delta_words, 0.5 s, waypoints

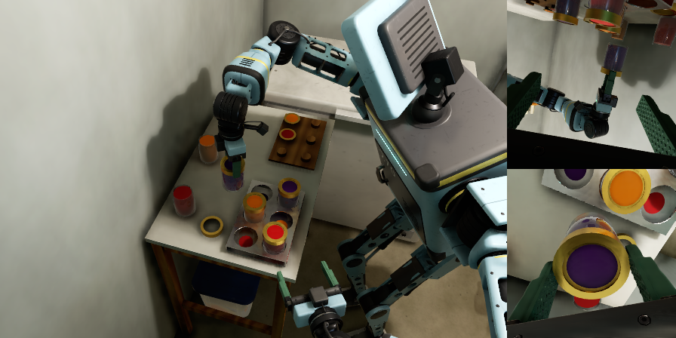R -54 837 773, -1 100 1, 31 1 -95, 69. L 123 861 445, -25 20 95, -97 0 -25, 100. Base. Camera 1054, 1 74 67, 100 -1 0

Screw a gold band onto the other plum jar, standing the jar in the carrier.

R right 37 up 27 near 31 tipaway 1 ccw 64 close 11 L left 29 up 1 away 88 ccw 1
